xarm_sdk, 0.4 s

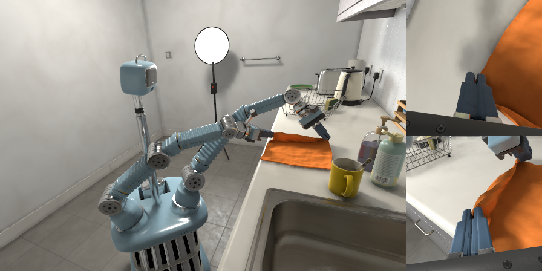R 258 540 944, 3 95 -32, 100 -3 0, 3. L 403 721 946, 59 35 -73, -28 -76 -59, 3. Camera 1012 -49 1350, -87 30 -39, 36 93 -7
right.set_servo_cartesian([257.8, 540.3, 944.3, 179.4, -71.5, 88.7])
right.set_gripper_position(31)
left.set_servo_cartesian([402.7, 721.2, 945.5, -141.0, -20.5, -35.8])
left.set_gripper_position(28)

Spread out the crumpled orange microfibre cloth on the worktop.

right.set_servo_cartesian([252.6, 540.3, 941.0, 179.8, -70.6, 89.0])
right.set_gripper_position(38)
left.set_servo_cartesian([401.8, 723.0, 941.4, -141.2, -19.9, -35.9])
left.set_gripper_position(36)
